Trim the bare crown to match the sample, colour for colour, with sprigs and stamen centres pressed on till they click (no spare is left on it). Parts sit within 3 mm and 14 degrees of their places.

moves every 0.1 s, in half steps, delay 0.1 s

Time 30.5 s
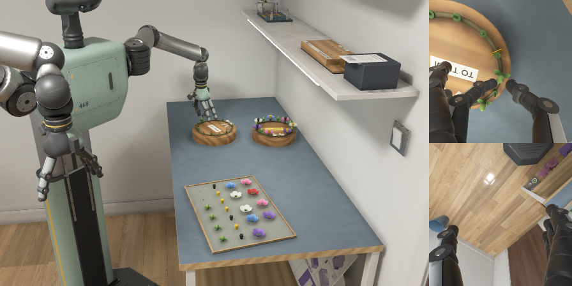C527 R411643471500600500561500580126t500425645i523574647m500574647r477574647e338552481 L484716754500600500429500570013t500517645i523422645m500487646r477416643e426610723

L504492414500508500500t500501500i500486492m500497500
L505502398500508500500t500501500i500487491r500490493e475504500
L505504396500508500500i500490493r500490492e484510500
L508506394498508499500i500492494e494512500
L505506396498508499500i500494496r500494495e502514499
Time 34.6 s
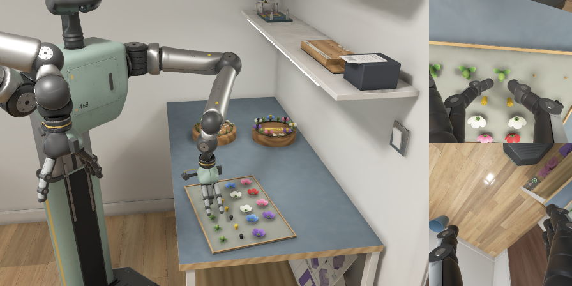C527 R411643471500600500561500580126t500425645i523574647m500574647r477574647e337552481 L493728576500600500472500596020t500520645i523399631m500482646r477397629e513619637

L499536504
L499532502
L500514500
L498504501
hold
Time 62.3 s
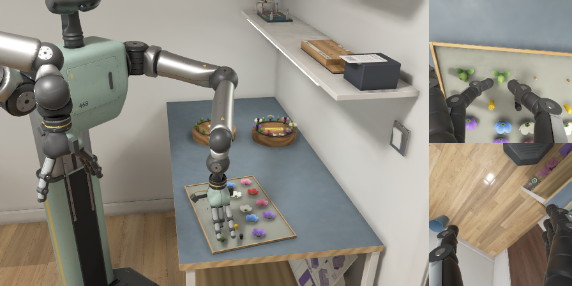C527 R411643471500600500561500580126t500425645i523574647m500574647r477574647e337551481 L502731545499600500471500596020t500520644i523402634m500482647r477398629e508625611

L499514502
hold
hold
hold
Lt500498501m500504500
Lt500496501m500506500
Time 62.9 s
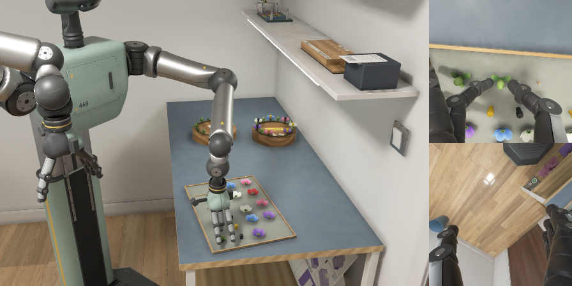C527 R411643471500600500561500580126t500425645i523574647m500574647r477574647e337551481 L502734545499600500471500596020t500520644i523402634m500482647r477398629e508626610

Lt500496500
Lt500495500m500506500
Lt500494500
Lt500499499m500502499
Lt500497498i500496496m500507497r500501501
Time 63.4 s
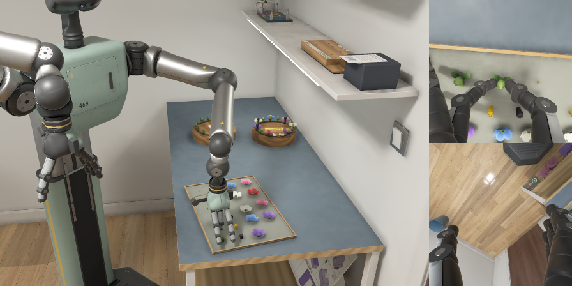C527 R411643470500600500561500580126t500425645i523574647m500574647r477574647e337551481 L502734545499600500471500596009t500515645i523402634m500488648r477398629e508626610

Lt500494497i500499499m500512495r500506505
Lt500492497i500503502m500514494
L499500502500502500500i500505503m500513494r500506505
L499492504t500491497i500504503r500506505
L499480504i500502501r500507505
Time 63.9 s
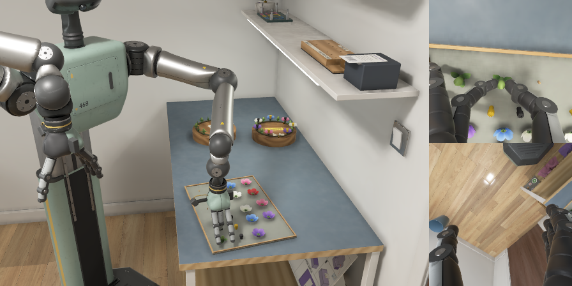C527 R411643470500600500561500580126t500425645i523574647m500574647r477574647e337551481 L502734545499600500472500596008t500515645i523410639m500489646r477404634e508626610

L499470510500498500500r500507505
L500466525i500499499r500507504
L499468549500496500500r500507504
L499476581500496500500
L500484599500496500500r500506503
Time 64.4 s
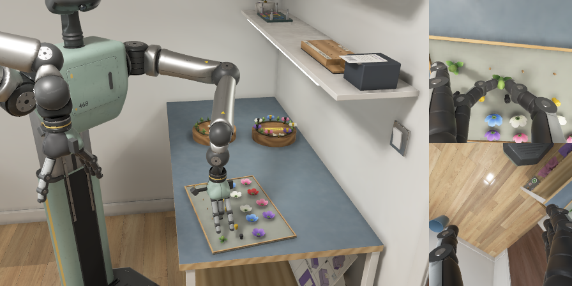C527 R411643470500600500561500580126t500425645i523574647m500574647r477574647e337551481 L502727553499600500470500595007t500515645i523415643m500489646r477414641e510622616

L502488608500496500500e510482596
L500490608500496500500r500505502
L499492605500496500500
L499492605502496501500r500503501
L499492603502496501500
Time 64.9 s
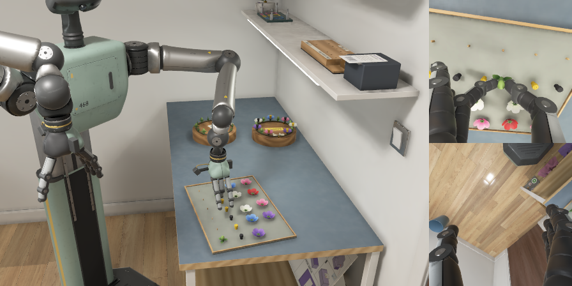C527 R411643471500600500561500580126t500425645i523574647m500574647r477574647e337551481 L503724582500600500467500594007t500515645i523415643m500489646r477421644e512618644

L499492603500496500500
L499490605500494500500
L499490603
L501490606502496501500
L499492605502496501500
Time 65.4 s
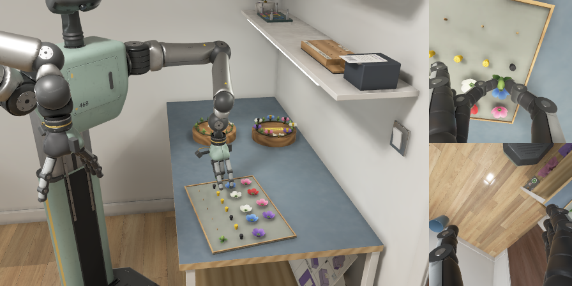C527 R411643471500600500561500580126t500425645i523574647m500574647r477574647e337551480 L504722611500600500463500593007t500515645i523415643m500489646r477422645e504616673

L499492605500496500500
L499490605500494500500
L499490603
L500492601500496500500
L500492601500496500500e417496563
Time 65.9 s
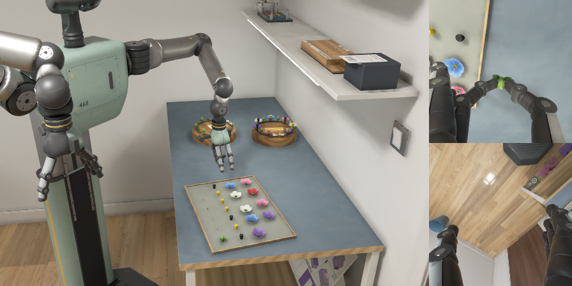C527 R411643471500600500561500580126t500425645i523574647m500574647r477574647e337551480 L505719640500600500459500591007t500515645i523415643m500489646r477422645e485614699

L497490603502496501500e415504556
L497490603502494501500e419502547
L498492601e423496539
L499492605502496501500e427496532
L499490603501496498500
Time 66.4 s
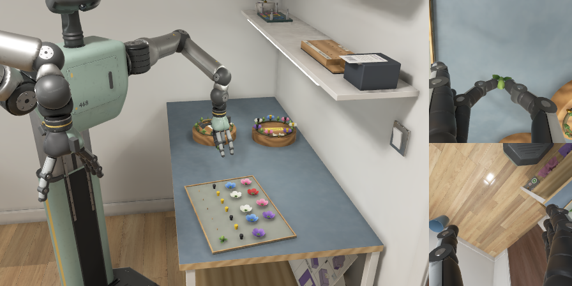C527 R411643471500600500561500580126t500425645i523574647m500574647r477574647e338551480 L506717669500600500455500589007t500515645i523415643m500489646r477422645e462614715

L500490601501496498500
L499490603502494501500
L499490603e456494509
L500490601500496500500e464498509
L500490601501494498500e469494506
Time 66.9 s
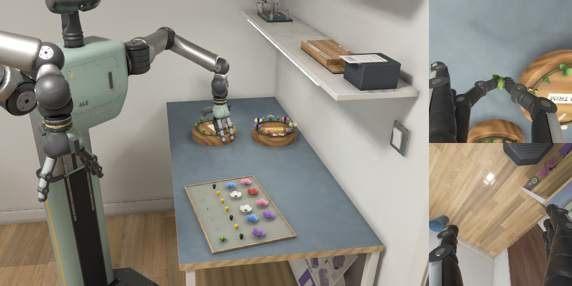C527 R411643471500600500561500580126t500425645i523574647m500574647r477574647e338551480 L507715697500600500452500587007t500515645i523415643m500489646r477422645e446612720

L498494591e480492505
L497504572e493494502
L497512543502498501500e504502501
L499514518
L499512502
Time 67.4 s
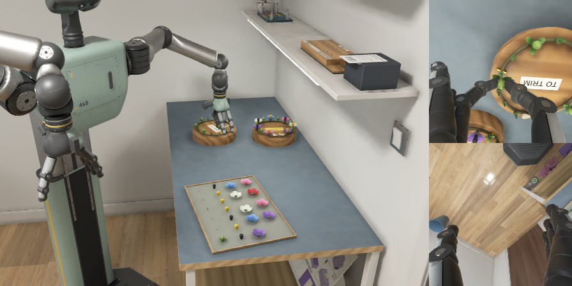C527 R411643471500600500561500580126t500425645i523574647m500574647r477574647e338551480 L507716716500600500449500586007t500515645i523415643m500489646r477422645e442611721

hold
L496498499
hold
hold
hold
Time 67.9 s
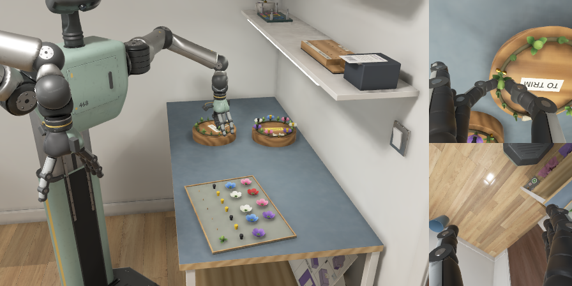C527 R411643471500600500561500580126t500425645i523574647m500574647r477574647e338551480 L507718717500600501449499586007t500515645i523415643m500489646r477422645e442611721

hold
L497498497
hold
hold
hold
L498500501501490498500
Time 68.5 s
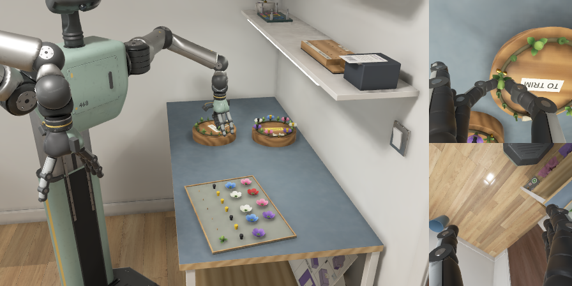C527 R411643471500600500561500580126t500425645i523574647m500574647r477574647e338551480 L507718716500600501449499586007t500515645i523415643m500489646r477422645e442611721

L498502501503482497500
L496502499503482495500
L496502499503484497500
L498502501502490499500
L498504499
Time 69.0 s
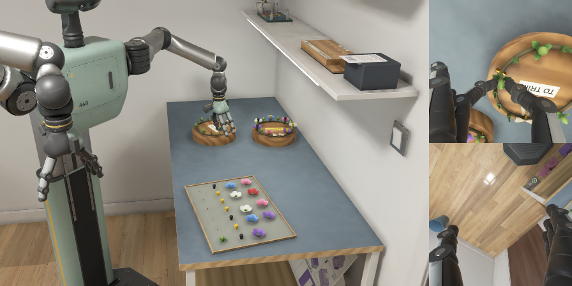C527 R411643471500600500561500580126t500425645i523574647m500574647r477574647e338551480 L507719717502600503437499578007t500515645i523415643m500489646r477422645e440612721

L498506499
L498506499
hold
hold
hold
hold
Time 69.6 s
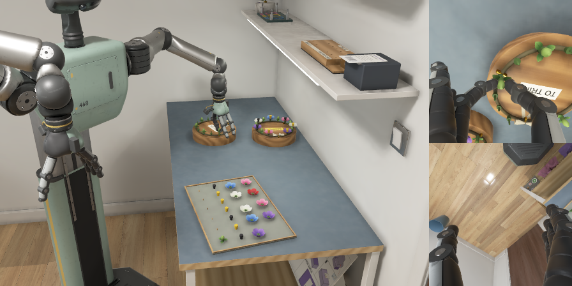C527 R411643471500600500561500580126t500425645i523574647m500574647r477574647e338551480 L507720716502600503437499578007t500515645i523415643m500489646r477422645e441613721

L496500499t500490496m500515494r500499500
L496504499t500485493m500522489
L496508499498500499500
L494510500t500484493m500523489r500501500
L494510500
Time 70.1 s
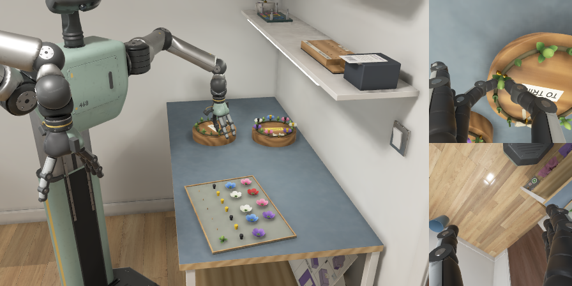C527 R411643471500600500561500580126t500425645i523574647m500574647r477574647e338551480 L507722717503600503437500578007t500514644i523415643m500489646r477421645e441613721

L494510498
L494514498
hold
Lt500485493m500524488
L499500502500500500500
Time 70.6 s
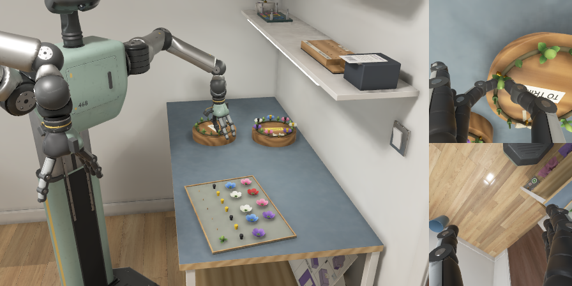C527 R411643471500600500561500580126t500425645i523574647m500574647r477574647e338551480 L507722716504600503437500578007t500514644i523415643m500490646r477422645e442613721

hold
hold
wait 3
Lt500492497i500498499m500513495
L498498501t500499500i500499500m500501500
Lt500501500m500499500
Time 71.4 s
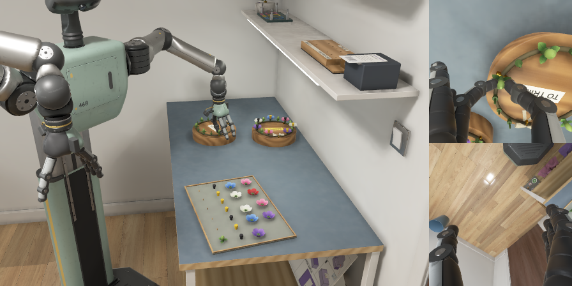C527 R411643471500600500561500580126t500425645i523574647m500574647r477574647e338551480 L507722717503600503437500578007t500514644i523415643m500489646r477422645e441613721

L498494501
L498478499t500501500i500501500m500499500
L499460498t500502500i500499500m500499500r500498499
L498456483500502500500t500505500i500498499m500495499r500495498
L498464460500504500500i500490494r500488494
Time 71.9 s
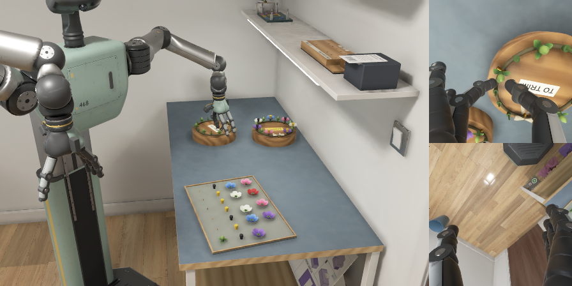C527 R411643471500600500561500580126t500425645i523574647m500574647r477574647e338551480 L507717716504600503437500578012t500516645i523415642m500487647r477421644e440611721

R496500499 L498480429500506500500t500503500i500490493r500486492
L499496402499506502500i500494495m500498500r500487491e522508494
L500504390499506502500i500491493r500488492e537514493
L502506391500506500500i500491493r500492494e544512491
L500508390498506499500r500494495e556510486
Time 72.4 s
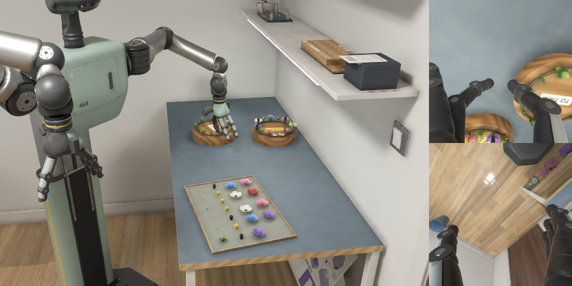C527 R411643471500600500561500580126t500425645i523574647m500574647r477574647e338551481 L507714693503600503441499581020t500520645i523405636m500482646r477402633e444612721

L500506392498506501500e565504482
L500506392498508501500i500496497r500496496e573504476
L500506392500508500500r500493494e579506469
L500506390500506500500e587504461
L502506393498506499500r500496496e590500452
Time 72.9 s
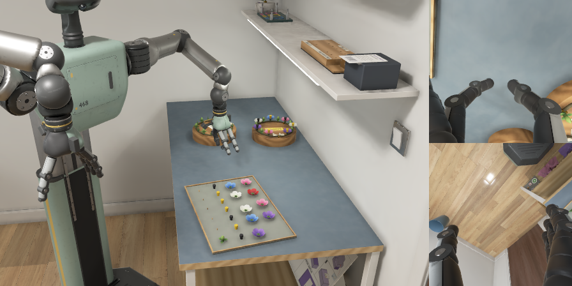C527 R411643471500600500561500580126t500425645i523574647m500574647r477574647e338551480 L507716663503600502446499584020t500520645i523398630m500482646r477400631e462614715

L500508392498506501500r500499499e592502444
L500506392499506502500
L500506392500506500500r500497498
L500506392498506499500r500498498
L499506394498506499500e580496410
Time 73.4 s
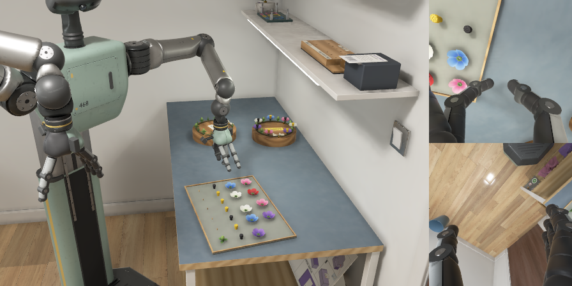C527 R411643471500600500561500580126t500425645i523574647m500574647r477574647e338551481 L507719632502600502451499587020t500520645i523397629m500482646r477398630e487614697

L500506392500508500500e576496400
L504504393500508500500
L500508392498506501500
L500506392498506499500
L500506392498506499500
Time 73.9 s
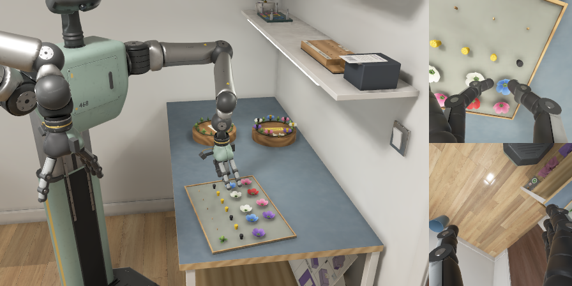C527 R411643471500600500561500580126t500425645i523574647m500574647r477574647e337551480 L508721602501600501457500590020t500520645i523397629m500482646r477397629e506615670

L502506393500506500500e530506388
L502506393500506500500e522504386
L500506392498506499500
L500506392498506501500
L501506395498506501500
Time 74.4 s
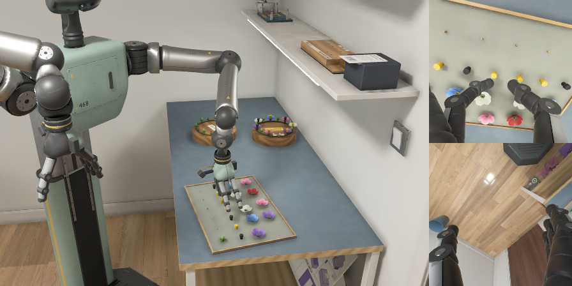C527 R411643471500600500561500580126t500425645i523574647m500574647r477574647e337551480 L507723572501600501462499593020t500520645i523397629m500482646r477397629e513618639

L502506393498506499500
L502508393500508500500e483508388
L501506397500508500500e475506392
L501504403498506499500e472510405
L500508415498506499500e468512413
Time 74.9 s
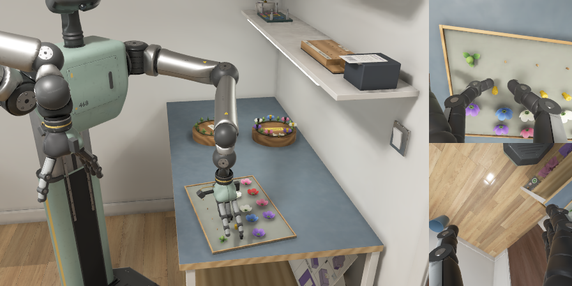C527 R411643470500600500561500580126t500425645i523574647m500574647r477574647e337551480 L507725542500600501468499595020t500520645i523397629m500482646r477397629e509621610

L501514440
L501520465498504499500
L501514488
L500502500
hold
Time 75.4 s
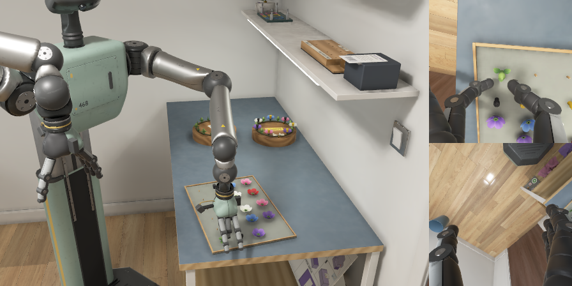C527 R411643470500600500561500580126t500425645i523574647m500574647r477574647e337551480 L508729530499600501472499596020t500520645i523397629m500482646r477397629e502624595

hold
hold
hold
L501500504
L500500506
hold
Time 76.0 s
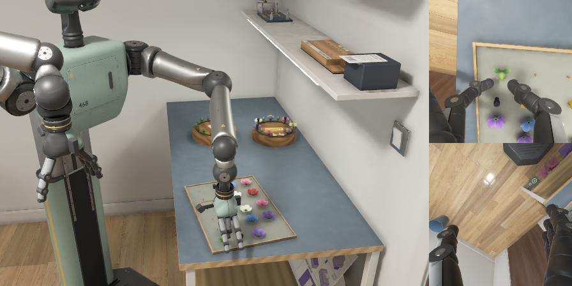C527 R411643470500600500561500580126t500425645i523574647m500574647r477574647e337551480 L508729530500600500472500596020t500520645i523397629m500482646r477397629e502624596

hold
hold
L496500501498500499500
L492506500
L494514500498500499500
L498518501
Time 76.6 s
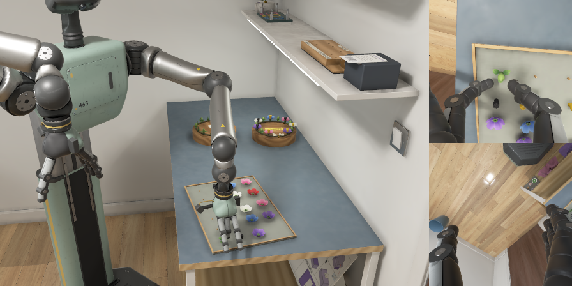C527 R411643470500600500561500580126t500425645i523574647m500574647r477574647e337551480 L507730530500600500472500596020t500520645i523397629m500482646r477397629e502624596

L499516504
L499510504
L499504502
hold
hold
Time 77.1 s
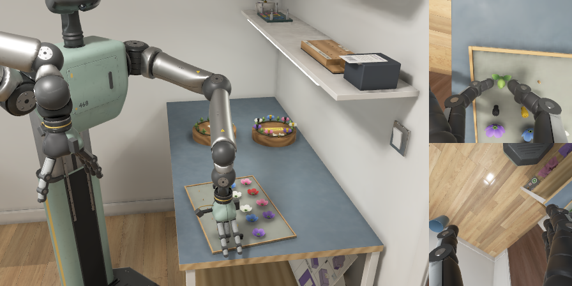C527 R411643470500600500561500580126t500425645i523574647m500574647r477574647e337551480 L507734530500600499472501596020t500520645i523397629m500482646r477397629e502627596

Lt500499500m500501500
L499498504t500495500m500504500
hold
Lt500495500m500504500
Lt500495500m500504500
Lt500496500m500504500
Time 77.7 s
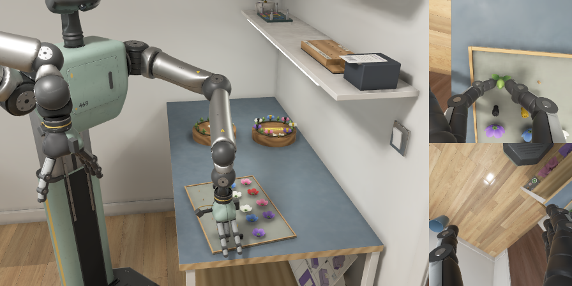C527 R411643470500600500561500580126t500425645i523574647m500574647r477574647e337551480 L507734530500600499472501596011t500515645i523397629m500486646r477397629e502627596

Lt500499500m500501500
Lt500497499i500502502m500505498r500502502
Lt500494497i500506505m500510496r500506505
Lt500492496m500512494
L499496502i500506505m500511495r500506505
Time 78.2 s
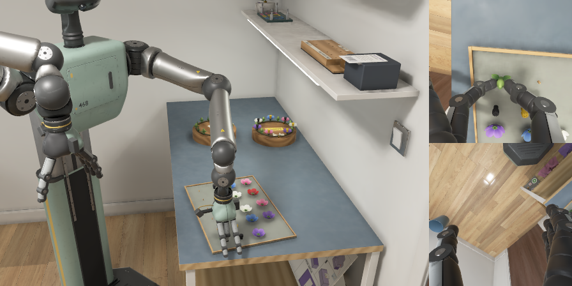C527 R411643470500600500561500580126t500425645i523574647m500574647r477574647e337551480 L507734530500600499472501596007t500513645i523401632m500488646r477401632e502627596

L499486502t500492497i500506505m500512495r500506505
L498476506i500506505r500506505
L499468518i500507505r500507505
L500464537500498500500
L504470569500496500500
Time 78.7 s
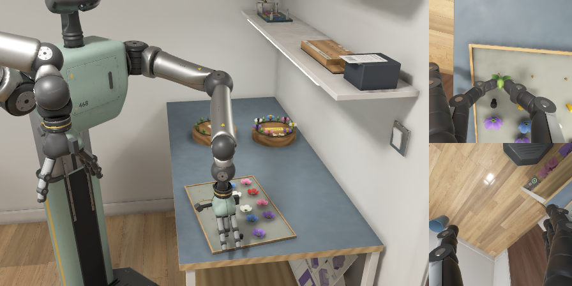C527 R411643470500600500561500580126t500425645i523574647m500574647r477574647e337551480 L507729532500600499472501596007t500513644i523410639m500488646r477410639e503624598

L507482599500496500500i500502501r500503502e533482585
L505490611500496500500e528486595
L506492609500496500500i500502501e521486599
L505494611i500503502
L504494609502496501500
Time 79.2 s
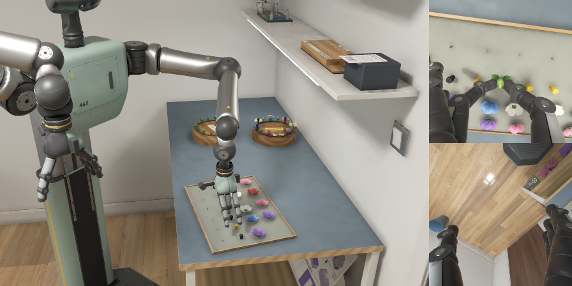C527 R411643471500600500561500580126t500425645i523574647m500574647r477574647e337551480 L509725559501600499468501595007t500513644i523413641m500488646r477413641e512619622

L505492605
L504492609499496502500
L504492609499496502500
L504492609500496500500e480488596
L504492607502496501500e475484593
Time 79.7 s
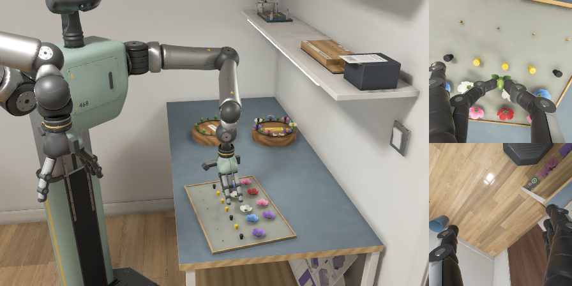C527 R411643471500600500561500580126t500425645i523574647m500574647r477574647e337551480 L511723588500600499465501594007t500513644i523415643m500488646r477413642e511617652

L504494607502496501500
L504494607500496500500
L504492607500496500500
L504492607
L503492606502496501500
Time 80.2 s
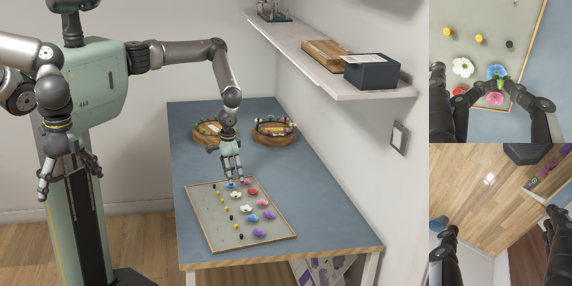C527 R411643471500600500561500580126t500425645i523574647m500574647r477574647e337551480 L514721618501600499461501592007t500513644i523415643m500488646r477413642e501615680

L504492607
L505492605500496500500
L504492607500496500500
L503492606500496500500
L503492606500496500500e429502549
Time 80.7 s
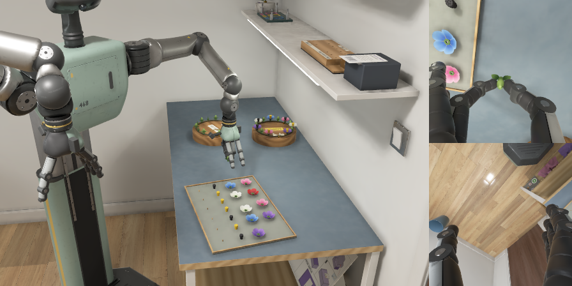C527 R411643471500600500561500580126t500425645i523574647m500574647r477574647e337551480 L516719647500600499458501591007t500513644i523415643m500488646r477413642e482614702

L504492607502496499500e432504544
L503494604502496499500e439500535
L503492604500496500500e447500527
L505492605500496500500e448502523
L505492605500496500500
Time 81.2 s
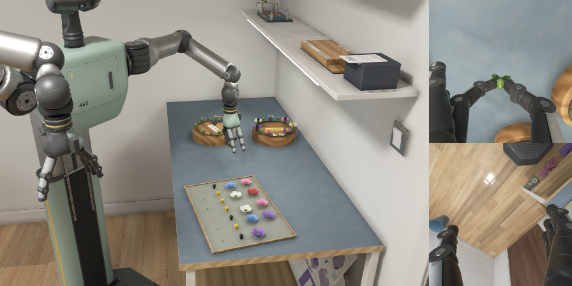C527 R411643471500600500561500580126t500425645i523574647m500574647r477574647e338551480 L518718677501600499455501589007t500513644i523415643m500488646r477413642e464614714

L503492604502496501500
L503492606502496499500
L503492606501496498500
L504492607500496500500e485498502
L504490607502496501500
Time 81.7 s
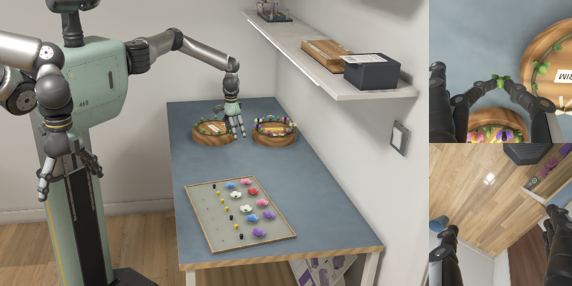C527 R411643471500600500561500580126t500425645i523574647m500574647r477574647e338551480 L520716707501600499451501587007t500513644i523415643m500488646r477413642e454612718

L504492602502496499500
L502500583
L501510558500498500500
L500514531
L499514510
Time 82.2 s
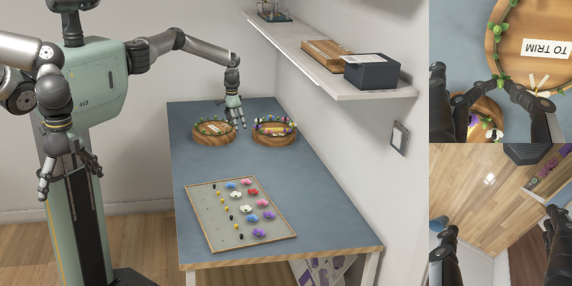C527 R411643471500600500561500580126t500425645i523574647m500574647r477574647e338551480 L522717729501600499449501586007t500513644i523415643m500488646r477413642e456612717

hold
L496500499
hold
hold
hold
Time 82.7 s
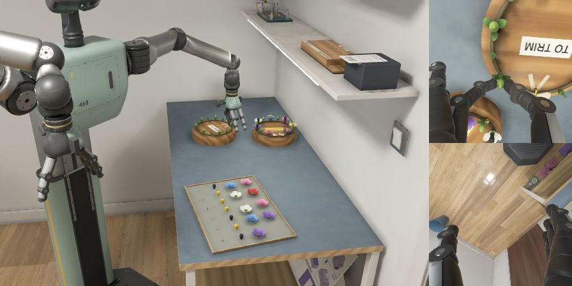C527 R411643471500600500561500580126t500425645i523574647m500574647r477574647e338551480 L522719729501600499449501586007t500513644i523415643m500488646r477413642e457612717

hold
L497498497
hold
L497496497
hold
hold
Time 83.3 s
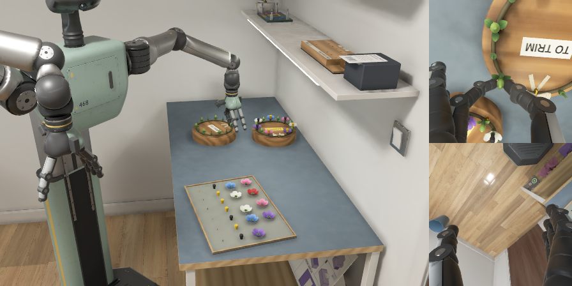C527 R411643471500600500561500580126t500425645i523574647m500574647r477574647e338551480 L522719729501600499449501586007t500513644i523415643m500488646r477413642e457612717

hold
L498502501
L498506501
L498506499
L496506499
L496504501
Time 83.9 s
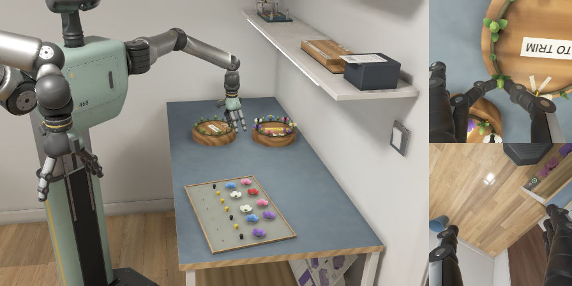C527 R411643471500600500561500580126t500425645i523574647m500574647r477574647e338551480 L522720729501600499449501586007t500513644i523415643m500488646r477413642e457612717

hold
hold
hold
L498500499t500487495i500498499m500517493r500499499
L498504499t500485493i500499499m500521490
L498508499t500485493i500498499m500522490r500500499
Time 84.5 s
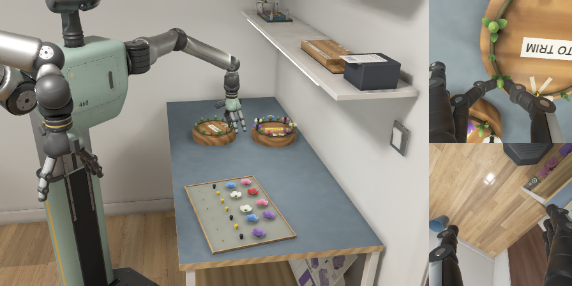C527 R411643471500600500561500580126t500425645i523574647m500574647r477574647e338551480 L522721729501600499449501586006t500512644i523414642m500488646r477413641e458613717

L496510501r500503501
L496510501i500500499r500505502
L496514501i500499499r500506503
L496514501502500501500i500499499r500506503
L499500502500500500500i500504502m500522490
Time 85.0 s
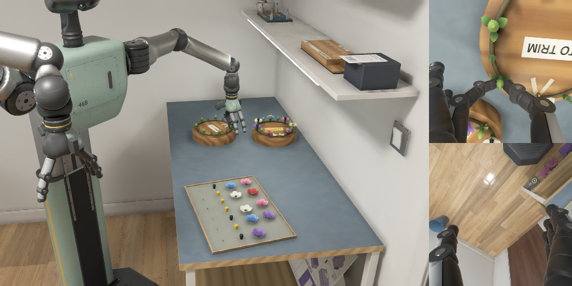C527 R411643471500600500561500580126t500425645i523574647m500574647r477574647e338551480 L522722729501600499449501586005t500512644i523413641m500489645r477419643e459613716

L498500501
hold
Li500503502
hold
hold
L496500499502500501500t500487495m500520491
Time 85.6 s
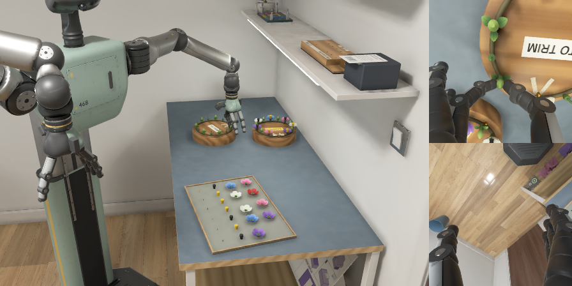C527 R411643471500600500561500580126t500425645i523574647m500574647r477574647e338551480 L522722729501600499449502586005t500512644i523418644m500489645r477422645e458613716

L496498501t500494498i500500499m500509497
L496498501t500500499i500499500m500500501
L496494501t500500499m500499500
L496478501t500500499
L497460497t500500499i500500499m500500499
